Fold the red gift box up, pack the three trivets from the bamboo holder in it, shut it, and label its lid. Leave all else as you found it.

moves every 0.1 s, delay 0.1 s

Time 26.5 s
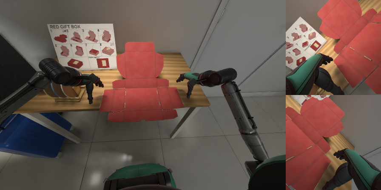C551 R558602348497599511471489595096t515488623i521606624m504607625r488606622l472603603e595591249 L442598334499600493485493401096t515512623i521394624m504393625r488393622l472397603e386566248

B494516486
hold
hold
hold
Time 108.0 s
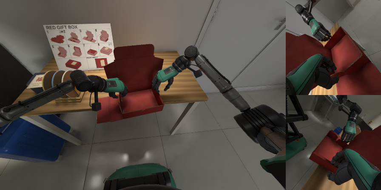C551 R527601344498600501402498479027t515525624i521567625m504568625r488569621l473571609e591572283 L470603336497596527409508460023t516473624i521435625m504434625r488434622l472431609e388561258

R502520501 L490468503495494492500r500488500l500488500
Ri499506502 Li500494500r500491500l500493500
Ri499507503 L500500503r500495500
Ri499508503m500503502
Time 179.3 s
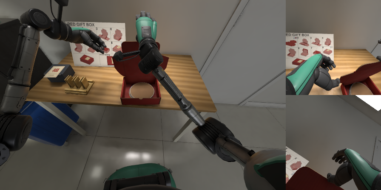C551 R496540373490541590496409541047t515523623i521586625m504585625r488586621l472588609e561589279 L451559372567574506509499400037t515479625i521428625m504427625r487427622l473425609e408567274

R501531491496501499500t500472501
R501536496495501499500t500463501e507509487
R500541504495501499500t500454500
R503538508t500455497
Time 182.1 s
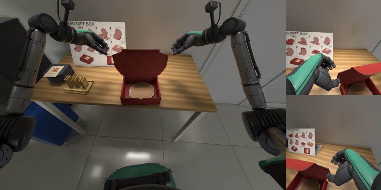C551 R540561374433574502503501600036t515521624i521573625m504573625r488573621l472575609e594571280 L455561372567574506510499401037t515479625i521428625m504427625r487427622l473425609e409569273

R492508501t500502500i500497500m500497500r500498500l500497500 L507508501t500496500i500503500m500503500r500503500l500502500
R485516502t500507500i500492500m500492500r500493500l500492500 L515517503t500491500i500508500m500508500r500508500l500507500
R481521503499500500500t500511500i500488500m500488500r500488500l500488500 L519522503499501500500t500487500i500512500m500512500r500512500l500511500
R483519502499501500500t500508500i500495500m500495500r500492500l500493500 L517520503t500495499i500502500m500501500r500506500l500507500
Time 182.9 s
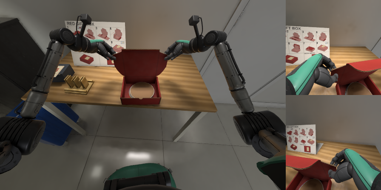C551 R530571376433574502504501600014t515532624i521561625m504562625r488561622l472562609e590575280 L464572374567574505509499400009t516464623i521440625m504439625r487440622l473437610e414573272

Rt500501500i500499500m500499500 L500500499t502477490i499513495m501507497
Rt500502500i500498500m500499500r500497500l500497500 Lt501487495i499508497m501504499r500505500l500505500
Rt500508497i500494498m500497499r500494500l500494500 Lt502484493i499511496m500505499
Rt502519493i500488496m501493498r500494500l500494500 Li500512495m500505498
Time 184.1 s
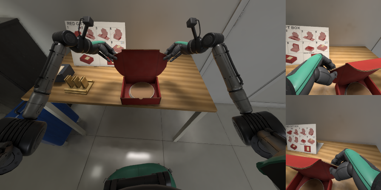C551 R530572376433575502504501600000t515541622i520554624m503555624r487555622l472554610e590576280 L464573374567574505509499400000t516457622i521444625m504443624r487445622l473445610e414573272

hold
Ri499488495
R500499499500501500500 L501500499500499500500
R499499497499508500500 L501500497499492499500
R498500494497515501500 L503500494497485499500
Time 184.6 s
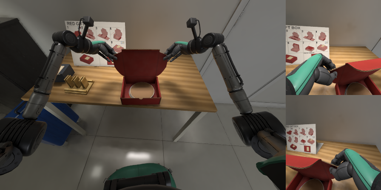C551 R530572375433574505508501600000t515541622i521553624m504555624r488555622l472553609e590576279 L464573374567574508514498401000t516457622i521444624m504443624r487445622l473445610e414574271

R497500492496519501500 L504500492497481499500
R497500492496520501500 L504500491497481498500t502480491i499514494m501507497l500501500
R496500492497520501500 L505500492497481498500
R495500492497520501500 L505500492496480498500
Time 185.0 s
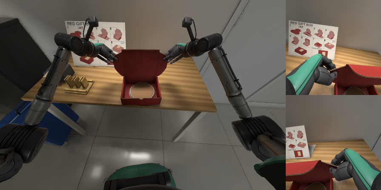C551 R530572373435574517532505595000t515541622i521553624m504555624r488556622l472553609e590578277 L465572371564574521536495407000t516457622i522445624m504443625r487444622l473446610e414577269

R495500492496520501500 L506500492496480498500
R494501492496520502500 L507500492496480498500
R494501492496519503500 L507500493496481497500
R493501493495519505500 L508501494496481495500
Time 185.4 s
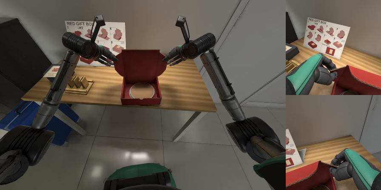C551 R529572370441574533559511580000t515541622i521553624m504555624r488556622l472553609e585581277 L466572369557574536563488423000t516457622i522445624m505443625r487443622l473446610e419580269

R492501494495519506500 L508501495496481493500
R492501495495519507500 L509501495496482493500
R492502495495519507500 L509501496496482493500e516501505
R492502495495519507500 L509501496496481493500e511497507
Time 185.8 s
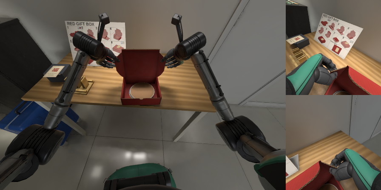C551 R526571369445571544576521561000t515541623i521553624m504555624r488556621l472553609e578583280 L468572367553571546579479442000t516458623i522446624m505443624r487443622l473446610e425582270

R492502496496519506500t504523490m500494498r500497499 L508502497497481492500e503492508
R492502496497519506500 L508502497498481493500i498511495e500490509
R491502497499519506500 L508502498499481493500e503491509
R491503498500519506500 L508502499500481493500t503477489i498510496e505491510
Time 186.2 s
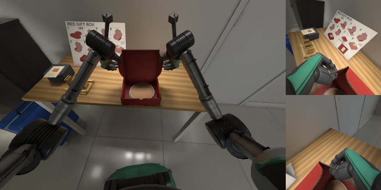C551 R524572367453568556588530538000t515539623i521552624m504555624r487556621l472553609e570584282 L471572366545568557589470466000t516459623i521447624m505444624r487443622l473446610e426579274

R491503498500519507500 L508502500501480493500e504489511
R490503498500519507500 L508502500501480494500e508490510
R490502499500520506500t504525488i500491496 L508502500501480493500e516495508
R491502499500517506500t504519492i500493497m501495498r500497499 L507501500501483494500t503481492i500507498m500505498r501504498
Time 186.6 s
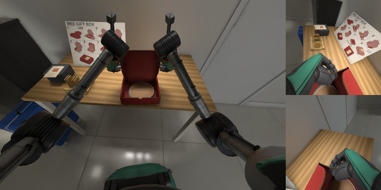C551 R522572367462565566592536517000t514539624i521552624m504556625r487557622l472553609e564585283 L473573365534565568593464487000t515460623i520447624m505443625r487442623l473446610e428575277

R496501500500505503500t501507498i500498499m500498499r500498499 L503501501500496498500t501493498i500502499m500502499r500502499
R502500502500491499500t501500500i499501500m499500500r500499500l500501500 L498500502500510502500t501500500i500499500m500500499r500501500l500499500
R505500503500483496500t500499500i499501500m499501500r500501500l500502500e522500496 L495500502500517504500t500501500i500499500m500499500r500499500l500498500
R506500503500481496500t500498500i500502500m500502500r500502500l500503500 L494500502500519504500t500502500i500498500m500498501r500497500l500497500
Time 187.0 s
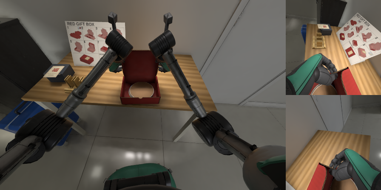C551 R522572367463565567592536516002t514537624i521553624m503557625r487558622l472554609e560585284 L473573365534565568593464488002t515461624i520446624m505443624r487442622l473446610e430575278

R506500503500481495500t500498500i500502500m500503500r500503500l500503500 L494500503500519505500t500502500i500498500m500497501r500496500l500497500
R506500503500481495500t500494500i500506500m500506500r500506500l500506500 L494500503500519505500t500506500i500494500m500494500r500493500l500493500
R506499502500481495500t501491500i500513500m500509500r500509500l500513500 L494499502500519505500t500510500i500488500m500489500r500492500l500491500
R506499502500481495500t501497500i500508501m501502500r500502500l500507500 L494499502500519505500t500504500i501494500m500497500r500499499l500494500e479495495
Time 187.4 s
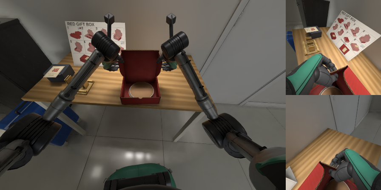C551 R524572368450569553586528543015t514532624i521560624m503563625r487565622l472562610e571584281 L471573366548568556587471461015t515467624i520438625m505435625r487434622l473438610e420575274

R507498502501481495500t501494500i500508501m501505500r500505500l500508500 L494499502500519506500t500506500i501492500m500495500r500497499l500492500
R507498502502481495500t500491500i500509501m500508500r501508499l500510500 L493497502501518506500t500510500i500491500m500493500r501493499l500490500
R509496502503482495500t500489500i500509500m500510500r501512499l500511500e523494494 L492495501503518506500t500512501i500491501m499491500r501488499l500490500
R509494502504482495500r500507500 L491494501504518505500r500493500l500492499
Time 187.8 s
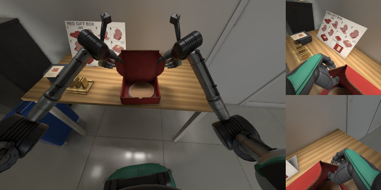C551 R526571368443572541573521565034t515523624i521572625m504572625r488574621l473575610e579583279 L469572366554572544576479439036t515478624i521427625m504427625r488427621l473427610e412573272

R510493502505482495500m500503500r500502500 L491494501504519505500
R509493502505482495500t500498500i500502500m500502500l500502500 L491494501505518505500i500499500m500499500
R510493502506482495500t500494500i500506500m500506500r500504500l500506500 L490493501505518506500t500505500i500495500m500495500r500495500l500495500
R510492501507482495500 L490493500506518505500
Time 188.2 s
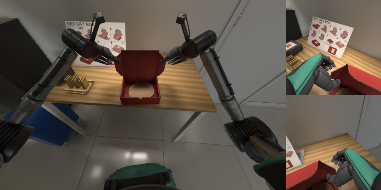C551 R530569368440574530555510583044t515518624i521577625m504577625r488577621l473579610e587580277 L465570367559574533559489420044t515483625i521424625m504423625r487423621l473421609e405571269

R511491500508483496500 L490490500507517504500i500496500l499496500
R511489499508483496500r500502500 L490490498508517504500i500499500m500499500r500499500
R510489500508483496500t500496500i500503500m500503500r500504500l500503500 L490489499508517505500t500504500i500496500m500497500r500497500l500497500
R508490501508483495500 L492491500507517506500
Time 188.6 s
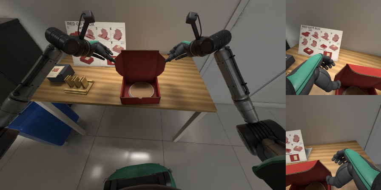C551 R534565368438575523533498594053t515513624i521581625m504581625r488582621l473584610e594578274 L461566366561575526537502407052t515487625i521420626m504419625r487419621l472417609e399569265

R503493503506484492500 L497493503506516508500l500498500
R498495505505485489500 L502496505504515511500l500499500
R495498507504486488500 L504498507503514513500l500499500
R494499507503487487500 L505499507502514513500
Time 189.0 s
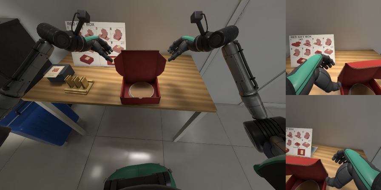C551 R534563370445582516510487599057t515510624i521583625m504583625r488584621l473586610e596574276 L461564368555582519515512402057t515490625i521417625m504417625r487416621l473414609e399565267

R493499506503487487500 L506499507502514513500e504486513
R493498506503486487500 L507499507503513514500
R493499506503486487500 L506499507503513514500
R493498506503486486500 L507499507503514514500
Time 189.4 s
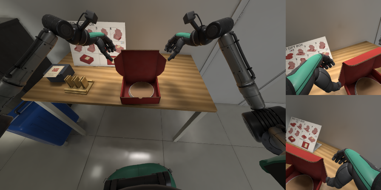C551 R532563372458590510488484598057t515510624i521583625m504583625r488584621l473586610e594569282 L463564370541590512493517402057t515490625i521417625m504417625r487416621l473414609e401559273

R493499506504487486500 L506499506502514513500
R493499506504487487500 L506499506502513513500
R492499506503486487500 L506499506503513513500
R492499506503486487500 L507499507503514514500
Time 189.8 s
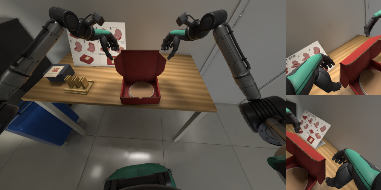C551 R529564375475597508466484593057t515510624i521583625m504583625r488584621l473586610e590564288 L465564373525596509471516406058t515490625i521417625m504417625r487416621l473414609e406554278

R493499506504486487500 L507499507503514514500
R493500505503487488500 L507499506503513513500
R496499503502492492500 L504499503502508508500
hold
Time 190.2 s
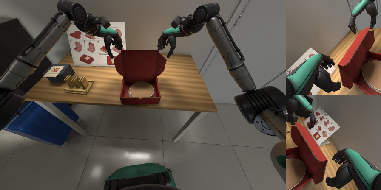C551 R527564377490599509448487585057t515510624i521583625m504583625r488584621l473586610e587560292 L467564375510599509452513413058t515490625i521417625m504417625r487416621l473414609e410550282

hold
hold
R498504500502492500500t500506500i500494500m500495500r500495500l500496500 L502503499502507500500t500495500i500505500m500505500r500505500l500506500
R496508500504485500500 L503506499503514501500
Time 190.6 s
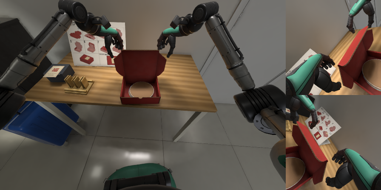C551 R527564377490599509445487582055t515511624i521582625m504582625r488583621l473585610e587560292 L467564375510599510449514415056t515489625i521418626m504418625r487417621l473416609e410551282

R495511500505481500500m500495500r500495500 L504508499504518501500i500505500m500505500r500505500
R495510499505481500500t501505500m500499500r500497500l500497500 L504507498505519500500t500496500m500501500
R495510499504480500500t501515498i500493499m500497499 L504507498505519500500t501484497i500508499m500504499
R494510498504482500500t500502500i500499500m500499500 L504507498504517500500t500497500i500502500m500501500
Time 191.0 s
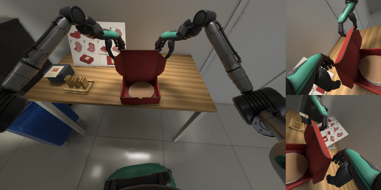C551 R525568377487598513425482563041t515520624i521576625m504577625r488578621l473580610e586562291 L469568375512598514429518432042t515480624i521424625m504423625r487422621l473420609e411553282

R494507496503489500500t500496501i500501501 L506505496t500503500i500499500
R494505493502498501500 L507504492501501500500
R493501490501506501500 L508502489501494499500
R493500489500510501500t500503500i500497500m500498500r500497500 L508501489501490498500t500497500i500503500m500502500r500503500l500504500
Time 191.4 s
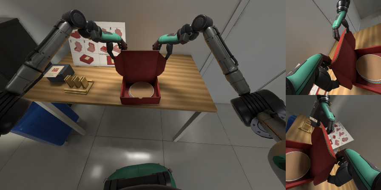C551 R522571374486598515421480558044t515517625i521577626m504577625r488577621l473580610e587564290 L472569372513598516426520436044t515483624i521423625m504424625r487422621l473420609e410555280

R493500490499513501500t500505499m500499500r500496500l500495500 L508500490500488498500t501494500i500503500m500501500r500505500l500505500e491503493
R494501491498515501500t502519496i500490498m500496499r500496500 L507501491498486499500t502480496i500509498m500504499
R494501491498516501500t504533490i500483496m500492498 L507501492498484500500t504466489i500517496m501508498r500504500l500504500
R495501490499516500500t505535488i500482495m500490497r500497500l500497500 L506502491498484500500t506460484i500520495m501511497
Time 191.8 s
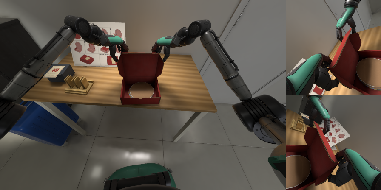C551 R520571371488598516435480573024t513530622i521566624m504572624r488573622l473575610e589567287 L474570369511598517440520423025t513470622i521432624m504428624r487427621l473425609e407557278

R496504486501511500500t505525491m500492499r500494500l500495500 L506504486501488500500t506471488i500515496m500507498
R496507480505506500500t505513496i500492498r500492500l500493500 L507507479505494500500t506480493i499514496m500507499r500506500l500506500
R496511474507502500500t505504500i500496500m500500501l500494500e519510479 L506511474507499500500t504490498i500512498m500503501r500508500l500507500
R496515473508500500500t504500501i500499500r500498500l500497500 L506515472508501500500t502495499i500507499m500501501r500505500l500504500
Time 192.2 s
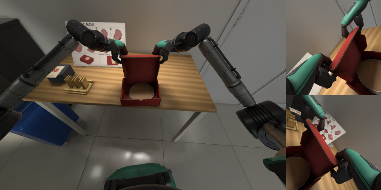C551 R520573366490597522443476579011t511537620i521563623m504565623r488566622l473569610e591569284 L475571364509597523449524417009t514461620i520435623m504437622r487432621l473430609e404559275

R497519476507499500500t502501500m500501500r500502500l500502500 L505519475507501501500t500498499i501501500m500498500r500498500l500498500
R497520479506500500500t501502499i500501500r500504500l500504500 L504521479506500501500t500498498i500497500m500497499r500493500l500494500
R498521481505501499500t502502499i500502500m500501500r500505500l500505500 L503521482505499501500t501498498i500496500m500497499r500493500l500494500
R498520482505502499500t503504499i500500499m500499500r500502500l500502500 L503520483505498501500t502495499i500499500m500500499r500498500l500498500
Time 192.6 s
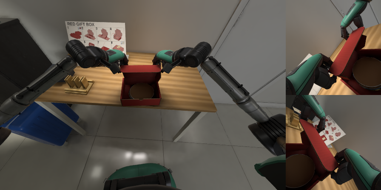C551 R520580355490594533444467576016t507533621i521564624m504566623r488569622l473571610e600573272 L476578353508594534450533420016t510466621i521434624m504435622r487429621l473428609e397566265

R499521484506502500500t504503499i500500499m500500499r500501500l500501500 L503520484506499501500t503495499m500499500r500499500l500499500
R500522486508501502500t505501499i500503500m500503499r500503500l500503500 L502521486507499500500t503498499i500497500m500497500r500497500l500497500
R500524488509500502500m500502500 L501522488509500498500t504498499m500498501r500498500l500498500
R500523489509499502500t506501500i500503501m500502501 L501522490509501498500t505497498i500497500
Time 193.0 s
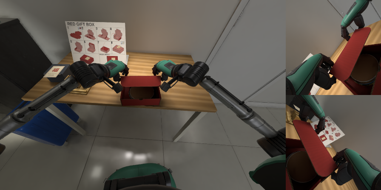C551 R520587350489589543446458573019t508533620i521567623m504568622r488572622l473574610e604576263 L476586347508590543451542423020t510467621i521431624m504433622r487426621l473425609e394571257

R501519491507494499500t507491502i500510501m500506501r500506500l500505500 L500518492507506501500t506508502i500493501m500494502r500496500l500495500e491502484
R501515494504489495500t510486504i500513502m500508502r500505500 L500514495504511505500t507513503m500492502
R502511498501485492500t511483504i500509502m500507502 L498510498502515508500t508516503m500492502
R503508500500484490500t508486502i500502501 L497508499500516510500t507512502i500499501m500497501r501500500l500501500
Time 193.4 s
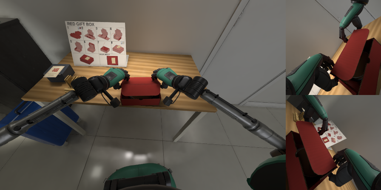C551 R520593347487587548434457562042t517520624i521579625m504575625r488577622l473579610e609573259 L476592345510587549439544434039t515480623i520424625m504426625r487423621l473420609e390569252

R504506500500483490500t502488500i500504500m500507500r500505500l499506499 L496507499498517510500t505515501i501494501m500493501r500495500l500496500
R504507499499484490500t497495500i500505500m500507500r500506500 L496507499498516511500t498507500i501492500m500493500r500494500l500494500
R504508498498487490500t495499500i501505500 L496509498497513510500t496502500i501492500
R503510497497491490500i501503500l500502500 L497510497496509510500t496498500
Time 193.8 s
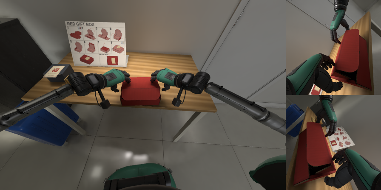C551 R522596346490589544417468546058t517510624i520585626m504582625r488583622l472584609e613564263 L475595344506589545421532448058t517491624i521416625m504418625r487417621l473415609e387561256

R503512496497494490500 L497511496496506510500
R503508496497495490500i501499500 L497507496496505509500
R504490499i501497500 L495490498i500502500
R506470501i501495500 L494469501499501502500i500503500
